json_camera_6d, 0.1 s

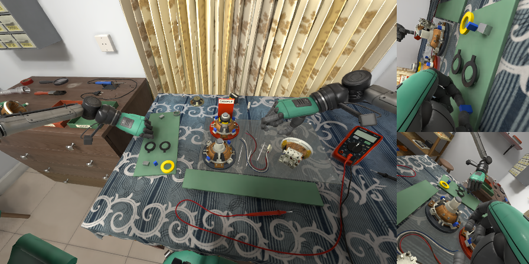R 233 2 478, -28 64 71, -96 -22 -19, 22, tips 17 21 106, 17 73 108, 6 44 74, -10 40 66, -22 39 59. L -208 17 626, 30 29 91, -90 -23 37, 1, tips 18 -34 106, 18 -57 108, 7 -43 67, -10 -40 60, -21 -40 54. Base. Head 18 36. Camera 473, -6 -68 -73
{"right": {"position": [0.233, 0.002, 0.478], "rotation": [-0.032, 0.736, -0.676, -0.958, -0.215, -0.188], "gripper": 0.022, "thumb": [0.017, 0.021, 0.106], "index": [0.017, 0.073, 0.108], "middle": [0.006, 0.044, 0.074], "ring": [-0.010, 0.040, 0.066], "little": [-0.022, 0.039, 0.059]}, "left": {"position": [-0.208, 0.017, 0.626], "rotation": [-0.317, 0.928, -0.194, -0.901, -0.231, 0.366], "gripper": 0.001, "thumb": [0.018, -0.034, 0.106], "index": [0.018, -0.057, 0.108], "middle": [0.007, -0.043, 0.067], "ring": [-0.010, -0.040, 0.060], "little": [-0.021, -0.040, 0.054]}, "base": [0.000, 0.000, 0.000], "head": [0.315, 0.627]}

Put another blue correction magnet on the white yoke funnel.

{"right": {"position": [0.233, 0.002, 0.478], "rotation": [-0.032, 0.736, -0.676, -0.958, -0.215, -0.188], "gripper": 0.022, "thumb": [0.017, 0.021, 0.106], "index": [0.016, 0.073, 0.108], "middle": [0.006, 0.043, 0.074], "ring": [-0.010, 0.040, 0.066], "little": [-0.021, 0.039, 0.059]}, "left": {"position": [-0.209, 0.016, 0.626], "rotation": [-0.317, 0.928, -0.194, -0.901, -0.231, 0.366], "gripper": 0.000, "thumb": [0.018, -0.043, 0.102], "index": [0.020, -0.048, 0.103], "middle": [0.007, -0.043, 0.064], "ring": [-0.010, -0.040, 0.059], "little": [-0.021, -0.040, 0.053]}, "base": [0.000, 0.000, 0.000], "head": [0.314, 0.627]}
